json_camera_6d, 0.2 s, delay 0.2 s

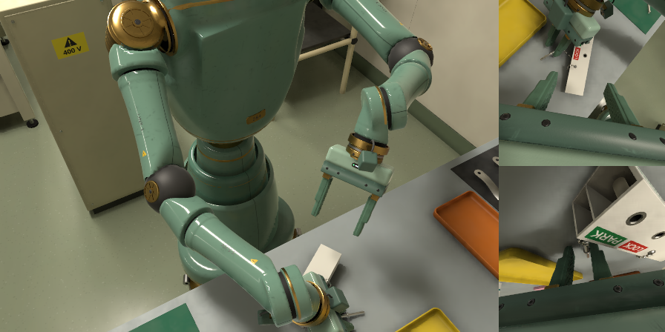R 170 279 809, 55 42 72, -29 -72 63, 24. L 157 94 791, -31 91 29, -86 -39 34, 70. Camera 1645, 0 -67 -75
{"right": {"position": [0.170, 0.279, 0.809], "rotation": [-0.781, 0.558, 0.280, -0.286, -0.718, 0.634], "gripper": 0.024}, "left": {"position": [0.157, 0.094, 0.791], "rotation": [-0.419, 0.142, -0.897, -0.855, -0.394, 0.337], "gripper": 0.070}}

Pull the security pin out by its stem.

{"right": {"position": [0.149, 0.253, 0.771], "rotation": [-0.782, 0.557, 0.280, -0.286, -0.719, 0.634], "gripper": 0.024}, "left": {"position": [0.157, 0.094, 0.791], "rotation": [-0.418, 0.142, -0.897, -0.855, -0.394, 0.336], "gripper": 0.070}}
